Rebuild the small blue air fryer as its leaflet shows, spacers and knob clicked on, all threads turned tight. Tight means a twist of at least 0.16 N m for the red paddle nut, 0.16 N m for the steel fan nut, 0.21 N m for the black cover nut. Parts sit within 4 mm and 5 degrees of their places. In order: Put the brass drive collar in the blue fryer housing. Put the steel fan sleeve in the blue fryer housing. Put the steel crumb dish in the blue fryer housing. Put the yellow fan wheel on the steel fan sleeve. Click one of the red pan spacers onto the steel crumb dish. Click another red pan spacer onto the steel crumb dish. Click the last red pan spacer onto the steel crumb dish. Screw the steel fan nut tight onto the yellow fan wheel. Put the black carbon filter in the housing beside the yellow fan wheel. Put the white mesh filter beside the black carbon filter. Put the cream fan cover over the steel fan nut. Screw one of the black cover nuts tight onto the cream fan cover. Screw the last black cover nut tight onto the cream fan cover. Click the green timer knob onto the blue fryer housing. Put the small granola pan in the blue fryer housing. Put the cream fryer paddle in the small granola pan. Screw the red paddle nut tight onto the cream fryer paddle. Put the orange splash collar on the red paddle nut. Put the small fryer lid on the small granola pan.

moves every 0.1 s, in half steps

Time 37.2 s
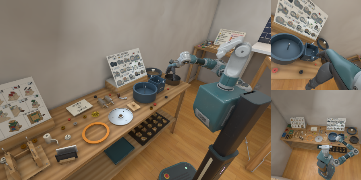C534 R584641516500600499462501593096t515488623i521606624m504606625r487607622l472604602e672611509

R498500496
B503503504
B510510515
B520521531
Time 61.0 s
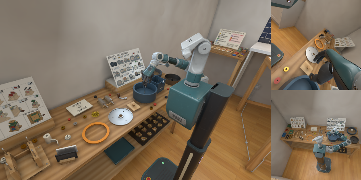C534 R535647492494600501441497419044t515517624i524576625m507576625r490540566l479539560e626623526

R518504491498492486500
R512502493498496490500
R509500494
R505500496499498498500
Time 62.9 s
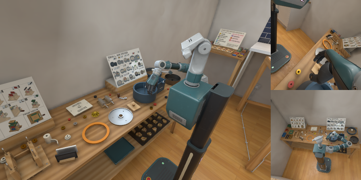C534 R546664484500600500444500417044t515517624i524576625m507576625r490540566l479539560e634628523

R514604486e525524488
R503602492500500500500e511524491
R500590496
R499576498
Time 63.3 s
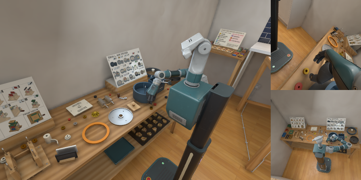C534 R548685482500600500443500418044t515517624i524576625m507576625r490540566l479539560e637633521

R501556497
R501540497
R501520497
R499506498
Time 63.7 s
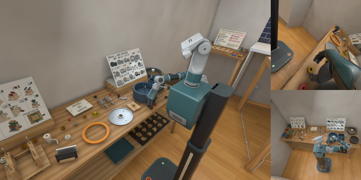C534 R548694482500600500443500418044t515517624i524576625m507576625r490540566l479539560e637637520

hold
hold
R503516501
R504532505
R503536503502500499500
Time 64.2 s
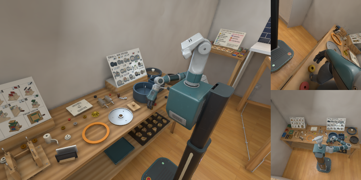C534 R548698483500600500443500418044t515517624i524576625m507576625r490540566l479539560e637638520

R502528499
R501516497
hold
R498500496
hold
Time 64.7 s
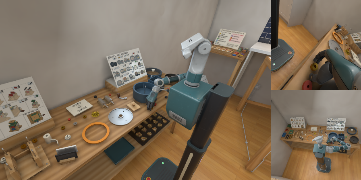C534 R548702483500600500443501418044t515517624i524576625m507576625r490540566l479539560e637639519

Rt500503500i500497500m500497500
Rt500505500i500495500m500495500
Rt500505500
Rt500505500i500495500m500495500
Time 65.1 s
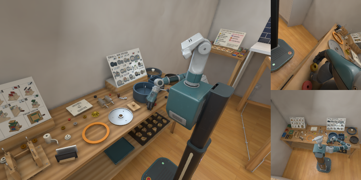C534 R548702483500600500443501418035t515522624i524572625m506572625r490540566l479539560e637639519

Rt500504500i500495500m500495500
R501500497t500504500i500495500m500495500
Rt500504500i500494500m500495500
Rt500504500i500494500m500495500
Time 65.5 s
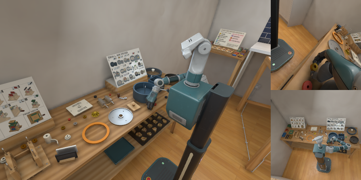C534 R548702483500600500443501418025t515526624i524566626m506566625r490540566l479539560e637639519

Rt500504500i500494500m500495500
Rt500502500i500494500m500498500
Rt500504499i500497499m500498499r500500499
Rt500511497i499495498m500496498r500500498l500500498
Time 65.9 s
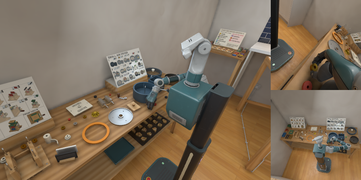C534 R548702483500600500443501418022t515527625i524564626m507564625r490540566l479539560e637639519

Rt501517495i498493497m499493497r500500497l501500497
Rt501518495i498492497m499492497r500500497
R499498498i499491497m499491497r500500497l501501497
R499484498t502517495r500500497
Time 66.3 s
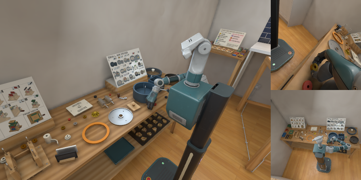C534 R548701483500600500443501418020t515528624i524563625m506563625r490540562l479540556e637639519

R498464496m500492497r500500497l500500498
R500438496r500500497l500500498
R501418497
R501404497r500501497l500501498
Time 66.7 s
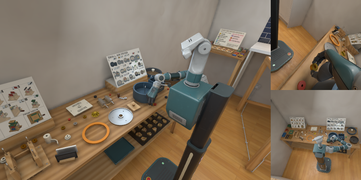C534 R548688483500600501443501418020t515528624i524563625m506563625r491540559l479540554e638635520

R499396498e499462509
R499396509e499458509
R501402528r499501498l500501498
R503422555
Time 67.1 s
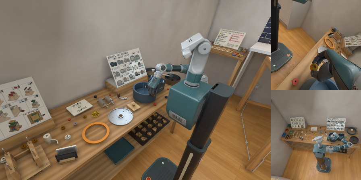C534 R548667487500600501443501418020t515528624i524563625m506563625r490541557l478541552e638627522

R502444579498500501500
R502468594i498491498r500502499
R502484601
R502494594
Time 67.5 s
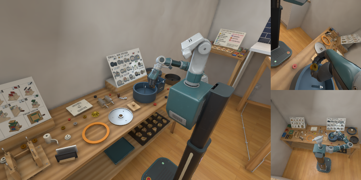C534 R549661508499600500443499418020t515528624i524563626m506563625r490543556l478542551e639625522

R502498584
R501498566
R501498549
R500498526
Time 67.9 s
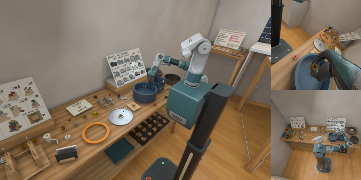C534 R549661521500600499443499418020t515528624i524563626m506563625r490543556l478542551e637625523

R501498508
hold
hold
B501501500
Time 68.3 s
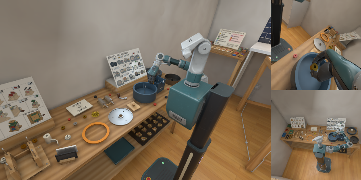C534 R549661522500600500443500418020t515528624i524563626m506563625r490543556l478542551e636625523

B508505500
B519513499
B529520499
B532522500
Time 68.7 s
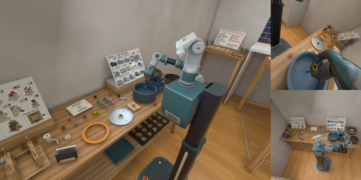C534 R539661523500600500443500418020t515528624i524563626m506563625r490543556l478542551e629625524

B525517500
R504498498500498500500 B512508500
R513496495
hold
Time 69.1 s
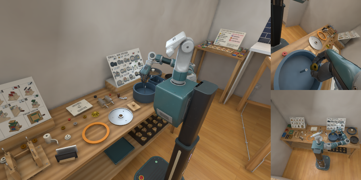C534 R534661524500600500444500417020t515528624i524563626m506563625r490543556l478542551e621625526

hold
hold
hold
hold
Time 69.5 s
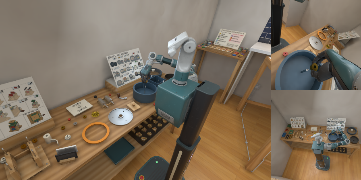C534 R533661524500600500444500417020t515528624i524563626m506563625r490543556l478542551e621625526

hold
hold
R501514497
R504530498498500501500
